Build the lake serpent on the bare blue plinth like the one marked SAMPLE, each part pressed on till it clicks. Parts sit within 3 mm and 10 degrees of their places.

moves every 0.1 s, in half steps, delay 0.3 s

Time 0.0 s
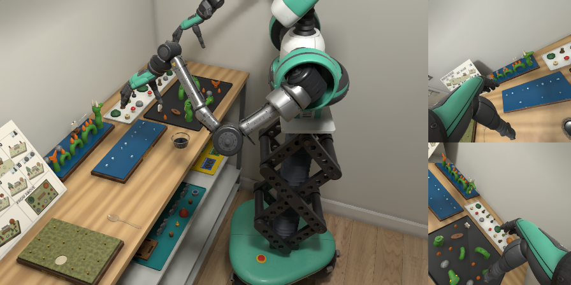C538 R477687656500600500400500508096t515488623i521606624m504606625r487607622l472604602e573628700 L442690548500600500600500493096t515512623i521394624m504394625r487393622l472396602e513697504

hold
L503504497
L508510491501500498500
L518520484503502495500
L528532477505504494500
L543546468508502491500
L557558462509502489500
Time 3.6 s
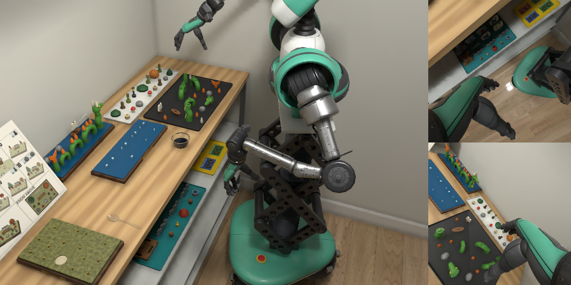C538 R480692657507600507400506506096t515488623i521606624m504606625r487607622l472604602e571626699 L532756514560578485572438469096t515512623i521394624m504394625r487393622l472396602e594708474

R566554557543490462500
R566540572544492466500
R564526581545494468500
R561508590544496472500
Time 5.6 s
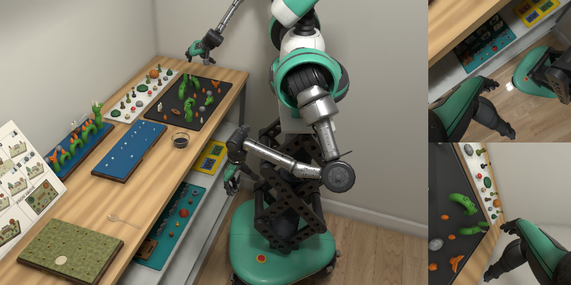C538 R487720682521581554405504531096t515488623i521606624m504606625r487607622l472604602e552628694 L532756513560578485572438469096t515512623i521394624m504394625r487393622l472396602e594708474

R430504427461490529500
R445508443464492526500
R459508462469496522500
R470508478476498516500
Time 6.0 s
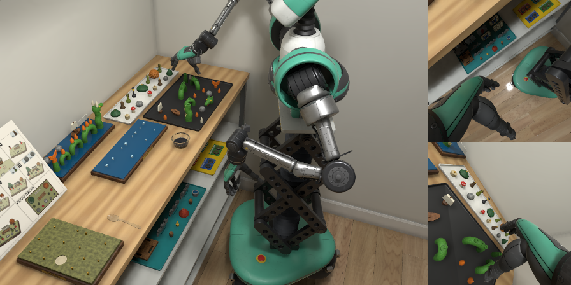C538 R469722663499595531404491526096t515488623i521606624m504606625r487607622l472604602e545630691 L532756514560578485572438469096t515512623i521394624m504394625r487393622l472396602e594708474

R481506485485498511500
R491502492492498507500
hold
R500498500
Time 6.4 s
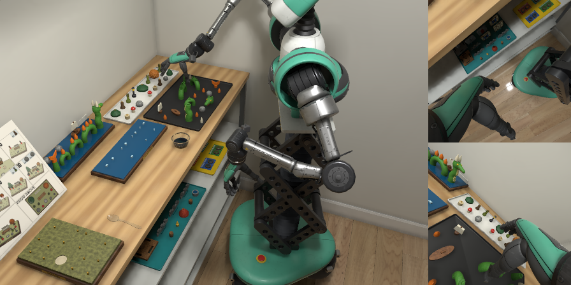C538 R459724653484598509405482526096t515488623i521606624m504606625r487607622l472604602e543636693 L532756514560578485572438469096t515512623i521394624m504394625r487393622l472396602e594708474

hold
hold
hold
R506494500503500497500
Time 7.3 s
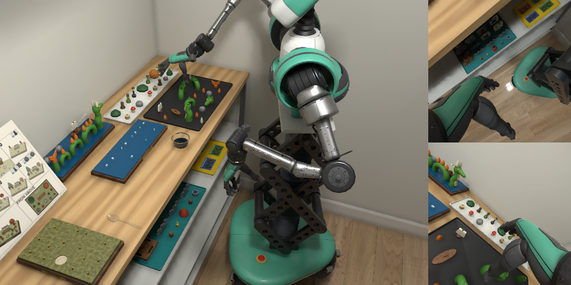C538 R460723652483598508405482525096t515488623i521606624m504606625r487607622l472604602e544636693 L532756514560578485572438469096t515512623i521394624m504394625r487393622l472396602e594708474

R565500570546486478500
R562504586551486480500e528480504
R559506597554488486500e526482503
R554504603554490492500e524486503
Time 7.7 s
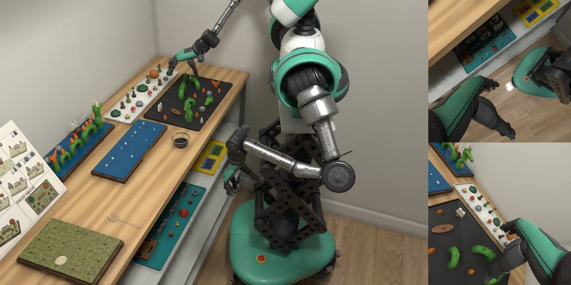C538 R472721660495596527402491516096t515488623i521606624m504606625r487607622l472604602e550631694 L532756513560578485572438469096t515512623i521394624m504394625r487393622l472396602e594708474

R548500604556494498500e515490502
R543494602553498503500e505492496
R530490579543508510500
R511482549531516518500
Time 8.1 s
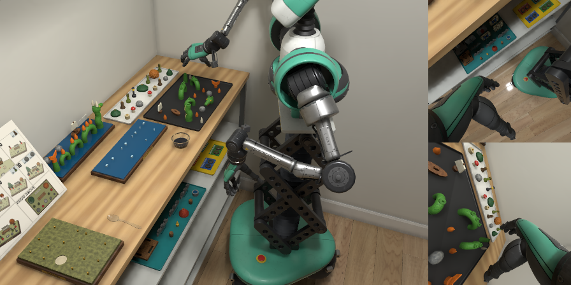C538 R485721681501579561400497505096t515488623i521606624m504606625r487607622l472604602e556628695 L532756514560578485572438469096t515512623i521394624m504394625r487393622l472396602e594708474

R481476512507524523500
R454470479484526524500
R437462452464520519500
R430456434452512515500
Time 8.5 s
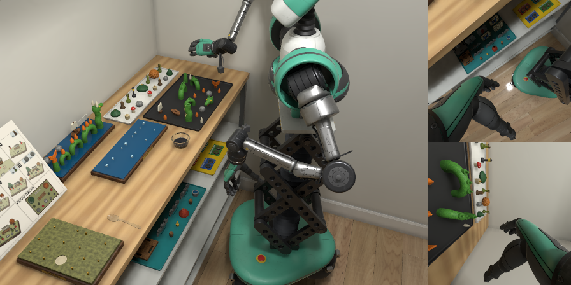C538 R491718699500556583401488508096t515488623i521606624m504606625r487607622l472604602e556628696 L532756514560578485572438469096t515512623i521394624m504394625r487393622l472396602e594708474

R431450425447502512500
R434446422447492510500
R443440421450484509500
R449438421452480508500
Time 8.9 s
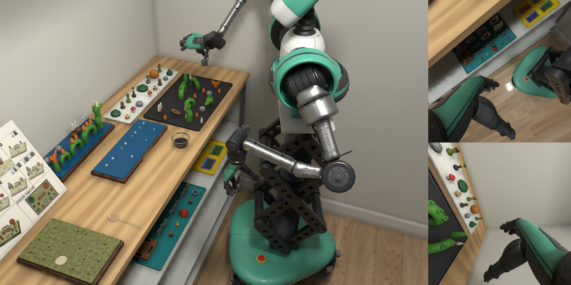C538 R479711689503574567406479527096t515488623i521606624m504606625r487607622l472604602e554631696 L532756514560578485572438469096t515512623i521394624m504394625r487393622l472396602e594708474

R456438424455476510500
R463436426459472510500
R474444435467472510500
R482452449473476508500
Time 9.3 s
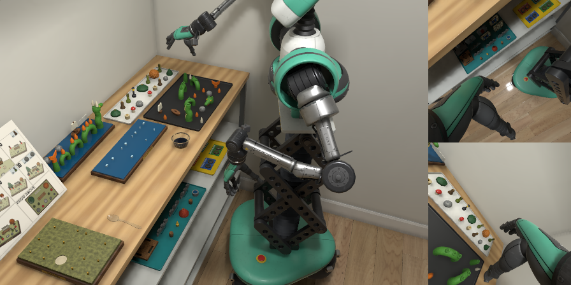C538 R466699671493594535405483526096t515488623i521606624m504606625r487607622l472604602e557630697 L532756514560578485572438469096t515512623i521394624m504394625r487393622l472396602e594708474

R490466466481484506500
R494478479489490505500
R497490490
R499496496498498501500
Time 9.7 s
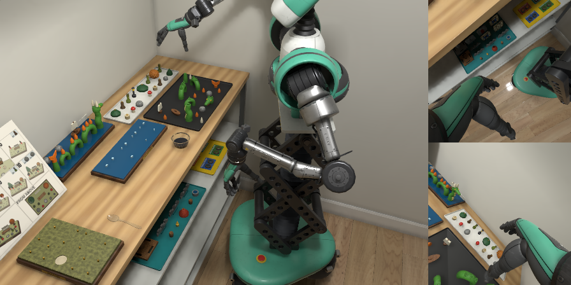C538 R459687656483598508402482511096t515488623i521606624m504606625r487607622l472604602e560630698 L532756513560578485572438469096t515512623i521394624m504394625r487393622l472396602e594708474

hold
hold
hold
B501506497
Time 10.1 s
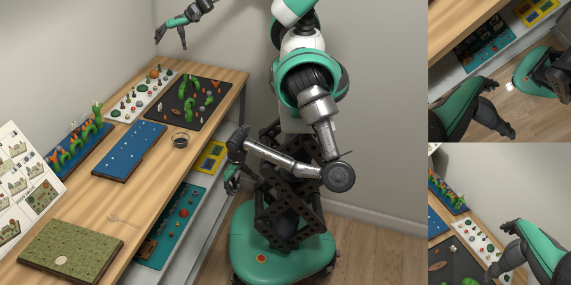C538 R458684652480598502402480508096t515488623i521606624m504606625r487607622l472604602e561630698 L532756514560578485572438469096t515512623i521394624m504394625r487393622l472396602e594708474

B504515492
B507526486
B510536480
B512545475
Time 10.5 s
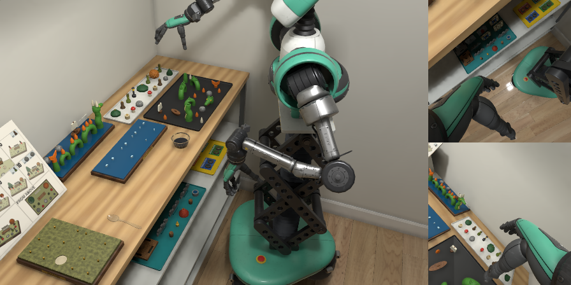C538 R458685653480598501402480509096t515488623i521606624m504606625r487607622l472604602e561630697 L531756513560578485572438468096t515512623i521394624m504394625r487393622l472396602e594708473

B514551472
B516557469
B518560466
B518562465
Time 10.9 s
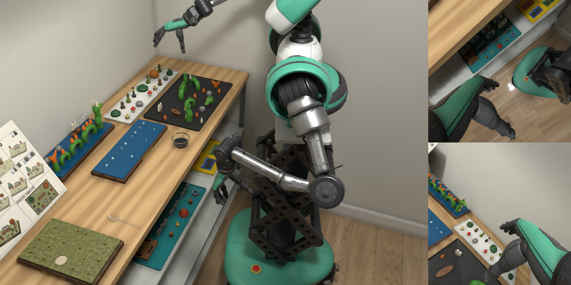C538 R457684643480598503403480515096t515488623i521606624m504606625r487607622l472604602e563630684 L521756499559578481570438464096t515512623i521394624m504394625r487393622l472396602e582708458

B517562466
B517560467
B516556470
B514550473
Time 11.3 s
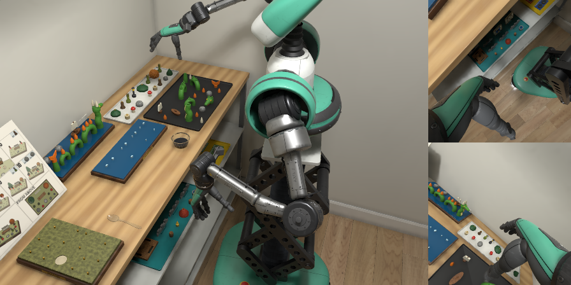C538 R455684632481598505405480523096t515488623i521606624m504606625r487607622l472604602e564630661 L505756483557578476566438457096t515512623i521394624m504394625r487393622l472396602e560708433

B511541477
B509532482
B506523488
B503512494
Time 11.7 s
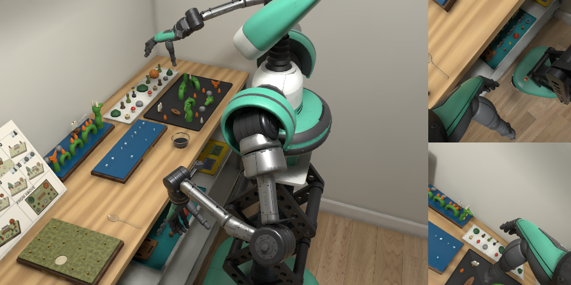C538 R450684618482598507408480533096t515488623i521606624m504606625r487607622l472604602e562630638 L486756465555578470562438451096t515512623i521394624m504394625r487393622l472396602e538708412

hold
hold
L502498503
hold
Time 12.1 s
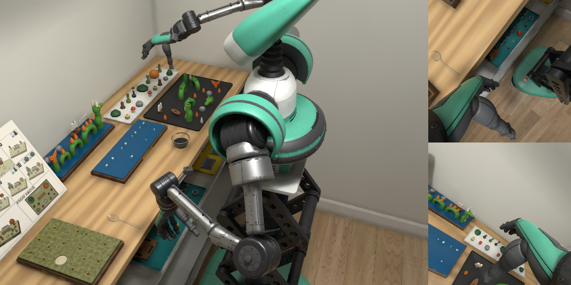C538 R448684614482598508409480536096t515488623i521606624m504606625r487607622l472604602e561630629 L479756460554578469560438449096t515512623i521394624m504394625r487393622l472396602e528708404

hold
hold
R500498500e502506499 L500506500e497502495
R502496503e503514501 L501516502e492506491
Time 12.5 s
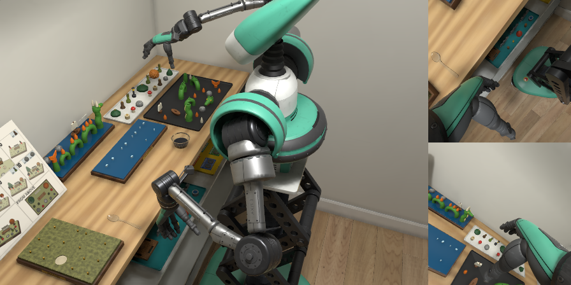C538 R449684615482598507409480536096t515488623i521606624m504606625r487607622l472604602e561630629 L480756460554578468560438449096t515512623i521394624m504394625r487393622l472396602e528708404

R501498502e503524501 L501526502e491514489
Re503530501 L500528500e492518491
R499500498e503530501 L500530500e492522491
Re503526501 L500526500e493518493
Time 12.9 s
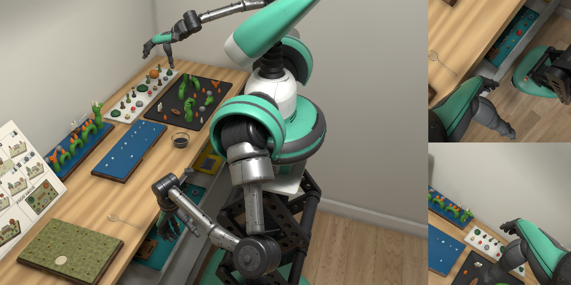C538 R449684615482598507409480536096t515488623i521606624m504606625r487607622l472604602e561632629 L480759460554578468560438449096t515512623i521394624m504394625r487393622l472396602e527708403

R500500500e500520500 L500518500e493510493
Re500508500 Le494500494
hold
hold
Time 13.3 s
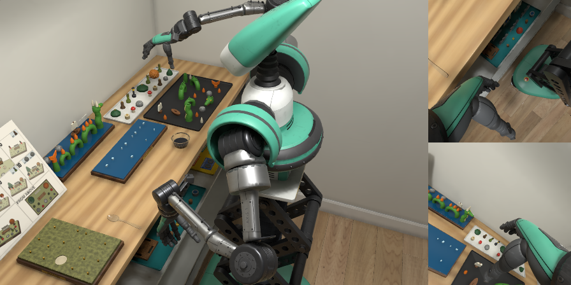C538 R449685615482598507409480536096t515488623i521606624m504606625r487607622l472604602e562638629 L480765460554578468560438449096t515512623i521394624m504394625r487393622l472396602e525712401

hold
hold
R500500500
E490493
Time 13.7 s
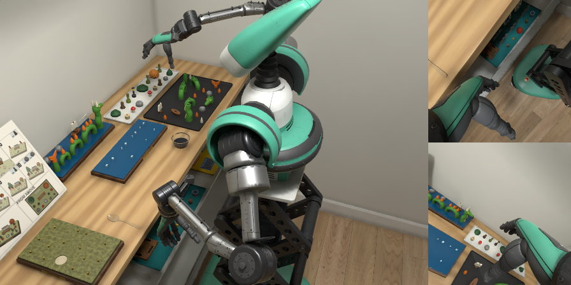C538 R449684615482598507409480536096t515488623i521606624m504606625r487607622l472604602e562639629 L480765460553578469560439449096t515512623i521394624m504394625r487393622l472396602e524712401

E470480
E453468
E453468
hold
hold
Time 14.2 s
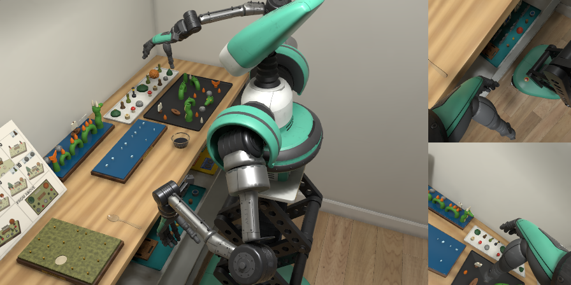C538 R449684615482598507409480536096t515488623i521606624m504606625r487607622l472604602e562639629 L480766460553578469560439449096t515512623i521394624m504394625r487393622l472396602e524712401

hold
hold
hold
hold
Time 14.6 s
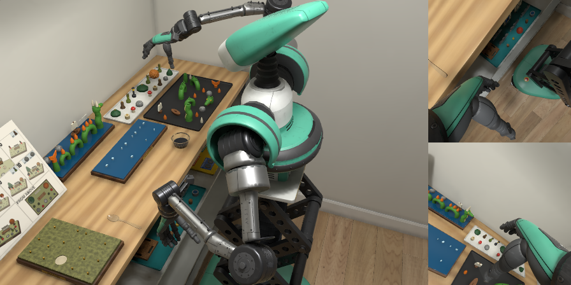C538 R449684615482598507409480536096t515488623i521606624m504606625r487607622l472604602e562639629 L480766460553578469560439449096t515512623i521394624m504394625r487393622l472396602e525712401

hold
R506502503501498501500
R510506507501494501500
R518514518500494503500
R527528532499494504500
R540550553499494504500
